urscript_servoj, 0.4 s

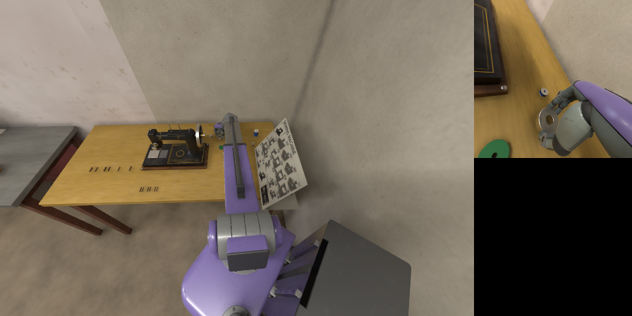R joints 50 76 202 29 -49 -51, 587 -518 830, 0 0 -100, 97 -23 0, 38, tips 15 19 122, 24 73 123, 6 72 123, -9 29 71, -16 30 61. Torso joints 697. Base. Head -55 52. Camera -1 108 1670, 35 -50 -79, -82 -58 0
servoj([0.8741, 1.3256, 0.202, 0.5050, -0.8515, -0.8880])
rq_move(150)
set_thumb([0.015, 0.019, 0.122])
set_index([0.024, 0.073, 0.123])
set_middle([0.006, 0.072, 0.123])
set_ring([-0.009, 0.029, 0.071])
set_little([-0.016, 0.030, 0.061])
set_torso([0.697])
set_base([0.000, 0.000, 0.0000])
set_head([-0.9581, 0.9085])

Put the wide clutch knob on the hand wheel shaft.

servoj([0.8742, 1.3458, 0.200, 0.4972, -0.8691, -0.8748])
rq_move(191)
set_thumb([0.016, 0.037, 0.117])
set_index([0.023, 0.063, 0.121])
set_middle([0.006, 0.063, 0.120])
set_ring([-0.009, 0.029, 0.066])
set_little([-0.016, 0.030, 0.058])
set_base([0.000, 0.000, 0.0001])
